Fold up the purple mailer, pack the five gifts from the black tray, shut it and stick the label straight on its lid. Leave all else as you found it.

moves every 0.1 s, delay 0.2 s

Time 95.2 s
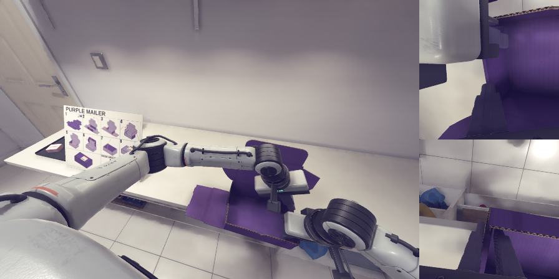C538 R565634293506597524403500524017e613583225 L570620311552585501417551522000e461570321 E526538

hold
hold
R500501502500500500510
hold
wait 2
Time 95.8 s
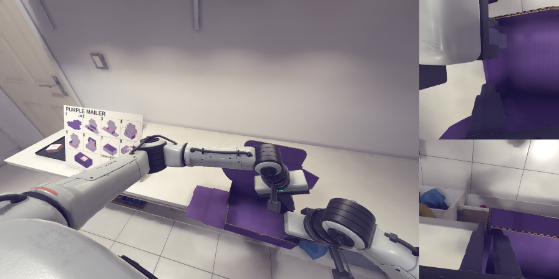C538 R565634293506597523403500525015e613583225 L570620311552585501417551522000e461570321 E526538

hold
hold
hold
hold
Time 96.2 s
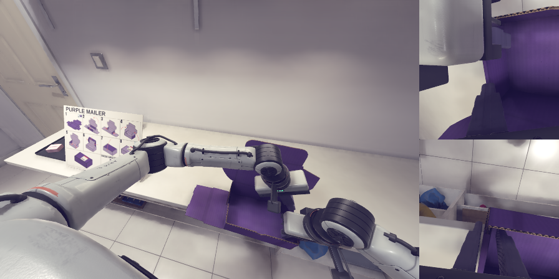C538 R565634294506597523403500524024e612583225 L570620310552585501417551522000e461570321 E526538

hold
hold
R502502502
hold
R502502501
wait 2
L495514501
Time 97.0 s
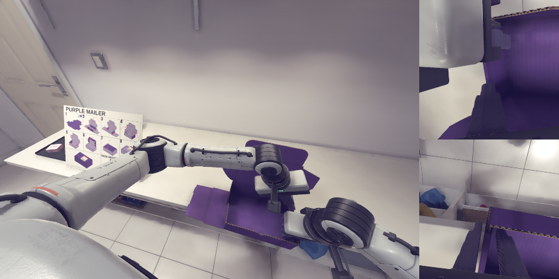C538 R566634294506597523403500524024e613583225 L570620310552585501417551522000e461570321 E526538

L496503501
L497492501
L496482501
L497484500
